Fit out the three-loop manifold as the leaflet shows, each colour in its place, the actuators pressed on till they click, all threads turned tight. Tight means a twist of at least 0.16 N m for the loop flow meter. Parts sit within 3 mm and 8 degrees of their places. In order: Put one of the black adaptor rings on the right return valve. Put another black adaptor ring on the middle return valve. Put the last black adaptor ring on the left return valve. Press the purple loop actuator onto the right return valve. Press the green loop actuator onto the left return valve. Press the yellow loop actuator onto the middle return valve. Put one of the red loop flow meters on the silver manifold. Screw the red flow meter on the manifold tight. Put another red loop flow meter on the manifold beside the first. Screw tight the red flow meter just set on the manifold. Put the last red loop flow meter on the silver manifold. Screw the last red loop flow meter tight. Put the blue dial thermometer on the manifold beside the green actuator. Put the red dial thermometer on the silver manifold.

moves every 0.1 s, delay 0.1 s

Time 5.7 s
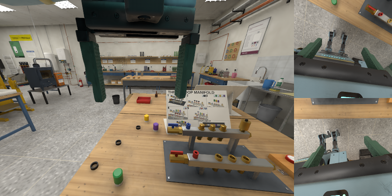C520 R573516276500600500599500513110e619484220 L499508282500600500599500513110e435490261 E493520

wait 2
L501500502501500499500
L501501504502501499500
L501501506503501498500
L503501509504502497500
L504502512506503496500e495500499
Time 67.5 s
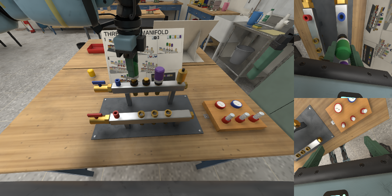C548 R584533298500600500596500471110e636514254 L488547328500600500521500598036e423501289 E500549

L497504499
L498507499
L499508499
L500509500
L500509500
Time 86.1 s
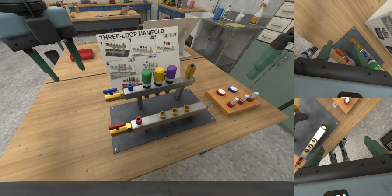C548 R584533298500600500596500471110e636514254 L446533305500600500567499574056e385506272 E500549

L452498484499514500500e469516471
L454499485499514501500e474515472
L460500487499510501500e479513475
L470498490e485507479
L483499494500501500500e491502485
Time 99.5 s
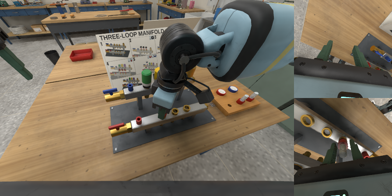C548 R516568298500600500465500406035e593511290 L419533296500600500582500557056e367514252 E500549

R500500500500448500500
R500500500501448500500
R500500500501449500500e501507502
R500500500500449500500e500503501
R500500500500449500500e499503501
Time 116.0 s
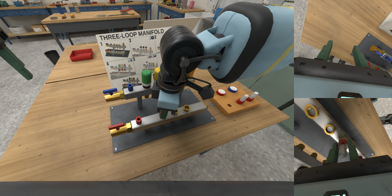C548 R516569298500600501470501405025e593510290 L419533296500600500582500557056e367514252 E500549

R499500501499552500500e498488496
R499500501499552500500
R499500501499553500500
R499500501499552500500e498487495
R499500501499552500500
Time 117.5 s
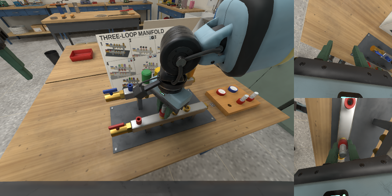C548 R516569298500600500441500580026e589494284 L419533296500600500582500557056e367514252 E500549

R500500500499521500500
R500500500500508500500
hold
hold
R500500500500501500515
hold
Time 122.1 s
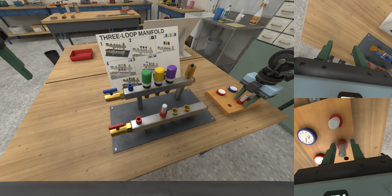C548 R616587325500600500531500405040e639531252 L419533296500600500582500557056e367514252 E500549

R500500501500500500460
hold
R500500500
hold
R500498500
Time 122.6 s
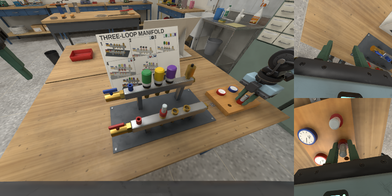C548 R616587326500600500531500405025e639531253 L419533296500600500582500557056e367514252 E500549

R499488500
R495477499501497500500
R481471495500484500500
R467470491500471500500e496488505
R459473489500464500500e495487507
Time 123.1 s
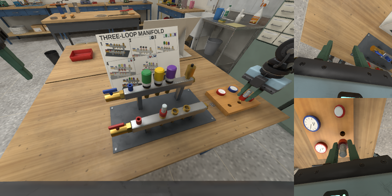C548 R610577324500600500546500411025e639529253 L419533296500600500582500557056e367514252 E500549

R455477488499463500500
R454480487499463500500
R453481488500463501500
R452483487500463501500
R452485487500463500500e485487519
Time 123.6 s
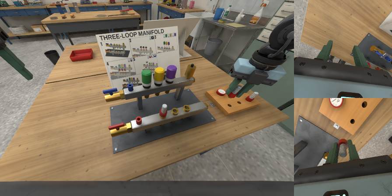C548 R585565317500600501593500463025e635524259 L419533296500600500582500557056e367514252 E500549

R452488487500464500500
R451490487499464501500
R451493486499463501500
R451495486500463500500e476492524
R450497486500463500500e472491525
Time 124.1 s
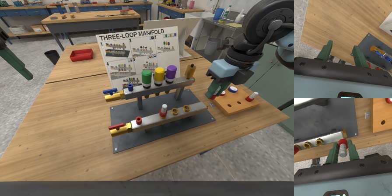C548 R558560310500600500594500533025e625519270 L419533296500600500582500557056e367514252 E500549

R450498487500464501500e470493525
R451501487500464501500e468497525
R455503488500466501500e468500523
R465505490500479501500e473500517
R477506493
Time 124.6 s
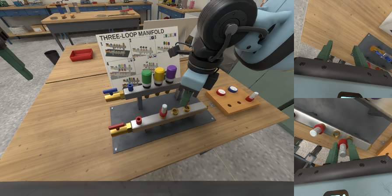C548 R532560303500600500554500584025e608516284 L419533296500600500582500557056e367514252 E500549

R489505497
hold
hold
hold
R501502499
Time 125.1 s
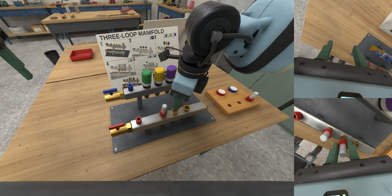C548 R528561302500600500552500585025e603516287 L419533296500600500582500557056e367514252 E500549

R501506499
R501508500
R501509500
R500509500
R500508500
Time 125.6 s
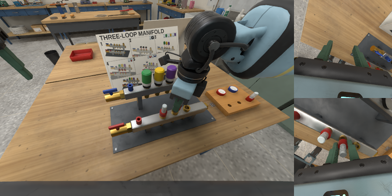C548 R528565302500600500552500585025e604518287 L419533296500600500582500557056e367514252 E500549

R500507500
R500506500
R500504500
hold
hold
R501503500
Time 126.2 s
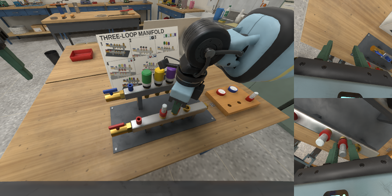C548 R528567302500600500552500585025e604519288 L419533296500600500582500557056e367514252 E500549

R501503500500503500504
R501503500500522500500e499496499
R501502500499542500500
R501502500499551500500e499492498
R501502500499552499500
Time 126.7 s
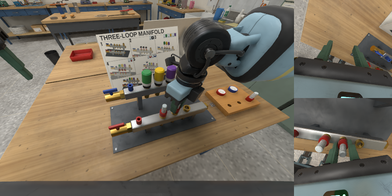C548 R528567302500600501583500556025e604518287 L419533296500600500582500557056e367514252 E500549

R501501500499552500500e498492498
R501501500499552500500
R501501500499552500500e499490497
R501501500498553500500
R500501500499553500500
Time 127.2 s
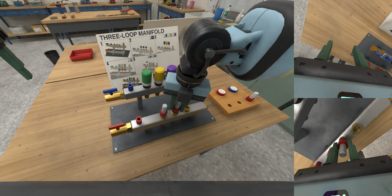C548 R528567302500600501593500462025e604513286 L419533296500600500582500557056e367514252 E500549

R500501500499552500500e499490497
R500501500499551500500
R500501500499552500500
R500501500499552500500e498488496
R500501500499551500500
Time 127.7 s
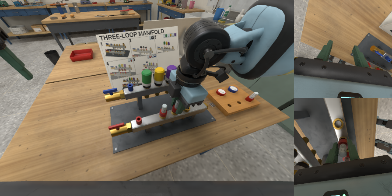C548 R528568302500600501519501402025e603508284 L419533296500600500582500557056e367514252 E500549

R500501500499552500500
R500501500498552500500
R500501500498552500500e496488496
R500501500499552500500
R500501500499551500500
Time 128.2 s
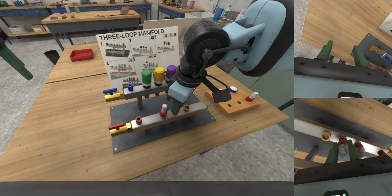C548 R528568302500600501428500430025e602502282 L419533296500600500582500557056e367514252 E500549

R500501500499552500500e496489496
R500501500499551500500
R500501500499552500500e495487495
R500501500498552500500e497496499
R501501500499552500500
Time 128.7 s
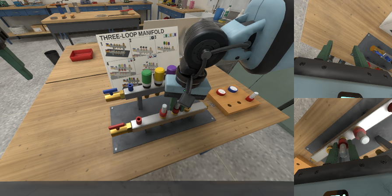C548 R528568302500600501402500522025e600495279 L419533296500600500582500557056e367514252 E500549

R501501500499551500500e501501500
R501501500499551500500e501502501
R501501500499552500500
R501501500499548500500
R501501500499530500500
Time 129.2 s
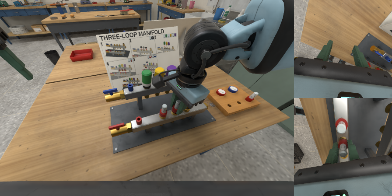C548 R528568302500600500463499593025e599494279 L419533296500600500582500557056e367514252 E500549

hold
hold
hold
R501501500499500499510
hold
hold
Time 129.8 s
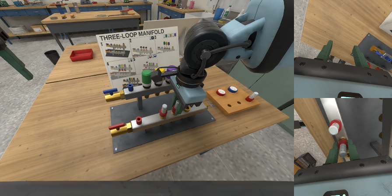C548 R528568302500600500481500598025e599492278 L419533296500600500582500557056e367514252 E500549

R500500500500499500500
R499500500500487500500e505510504
R499500500500467500500
R500500500500454500500
R501499500501450501500
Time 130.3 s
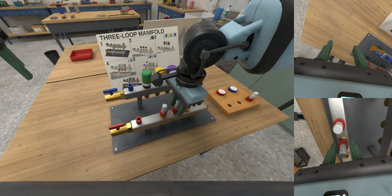C548 R528568301500600500458501591035e600496280 L419533296500600500582500557056e367514252 E500549

R500500500501449501500
R500500500501449500500
R500500500501448500500
R500500500500449500500
R500500500500449500500e502508503
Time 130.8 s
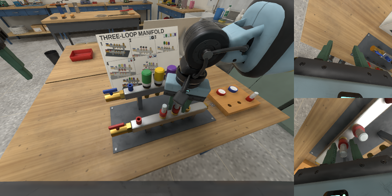C548 R528568301500600500401500516035e603504283 L419533296500600500582500557056e367514252 E500549

R500500500501449500500
R500500500501449501500
R500501500500448500500
R500501501500448500500e500508503
R500500500500449500500
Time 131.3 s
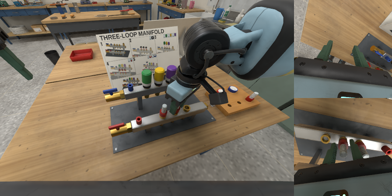C548 R528568302500600500432500426035e603510285 L419533296500600500582500557056e367514252 E500549

R500499500501449501500
R500500500501449501500e502509502
R500501500501449500500
R500500500500448500500
R500500500500448500500e500507502
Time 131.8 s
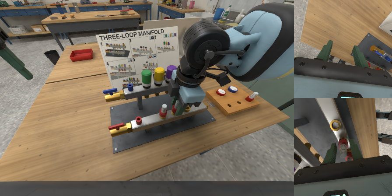C548 R528568302500600500523500403035e604515286 L419533296500600500582500557056e367514252 E500549

R500500500501449500500e500500500
R500500500501449500500
R500500500500448500500e501504501
R500500500500449500500
R500500500501449500500
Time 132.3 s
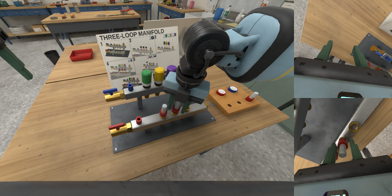C548 R528568302500600500594500465035e604517287 L419533296500600500582500557056e367514252 E500549

R500501500501461500500
R500500500500481500500
hold
hold
hold
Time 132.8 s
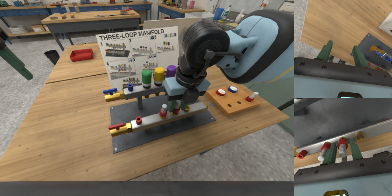C548 R528568302500600500598500520035e604520288 L419533296500600500582500557056e367514252 E500549

R500500500500500500483
hold
hold
hold
R501500500500512500500
R501500500500533500493e500493498
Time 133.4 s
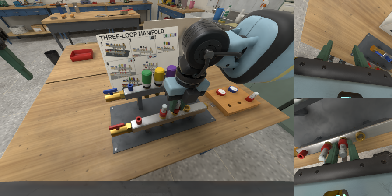C548 R528568302500600500598500520025e604520288 L419533296500600500582500557056e367514252 E500549

R501500500499547500500
R500500500499551500500e499491498
R500500500499552500500
R500500500499551500500
R501500500499551499500e500489497
